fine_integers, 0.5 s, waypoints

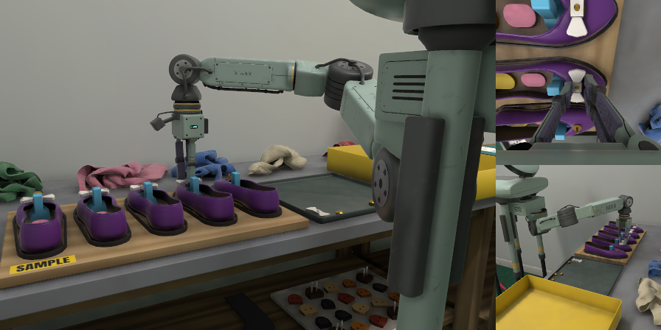R 744 159 909, 0 0 -100, 100 0 0, 20. Base. Camera -140 474 1131, 86 -46 -21, -47 -88 1
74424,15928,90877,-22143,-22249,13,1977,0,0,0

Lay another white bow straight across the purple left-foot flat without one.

74424,15925,90880,-22139,-22244,13,3490,-4,5,0
